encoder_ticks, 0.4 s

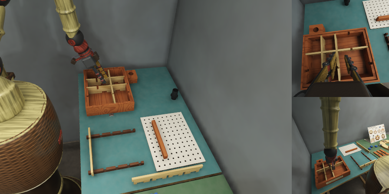R joints -57 32 17 121 74 -20 -20, 379 375 992, 41 3 -91, 3 -100 -2, 30. Torso joints 412. Base. Camera 432 -581 1743, 15 72 -68, 99 -14 8
1395,2418,2236,3426,2892,1819,1821,30,412,0,0,2048

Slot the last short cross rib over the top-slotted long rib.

1440,2348,2273,3506,2968,1790,1950,30,412,0,0,2048
